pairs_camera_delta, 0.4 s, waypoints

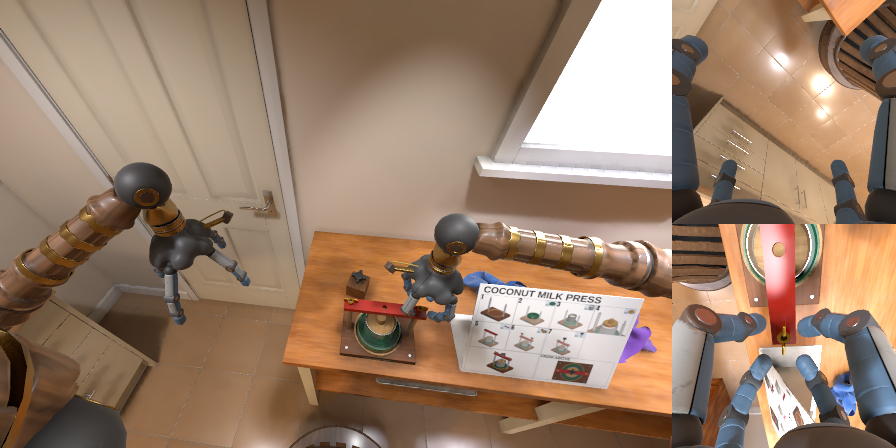R 237 219 707, 0 71 71, 82 -40 41, 55, tips 0 -40 179, 34 0 178, 0 34 178, -34 0 178. L -337 133 652, 0 71 71, 99 8 -8, 195, tips 0 110 179, 110 0 179, 0 -110 179, -110 0 179. Base. Camera 1749, 0 -71 -71

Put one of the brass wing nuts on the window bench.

R: position x=+1 y=+15 z=+14 rotation rx=-0.1 ry=+1.8 rz=+1.7 grip=-12 thumb thumb_x=+0 thumb_y=+8 thumb_z=+0 index index_x=-6 index_y=+0 index_z=+0 middle middle_x=+0 middle_y=-5 middle_z=+0 ring ring_x=+7 ring_y=+0 ring_z=+1 | L: position x=+0 y=+0 z=+0 rotation rx=+0.1 ry=+0.0 rz=+0.0 | base forward=+0 left=+0 turn_left=+0.0
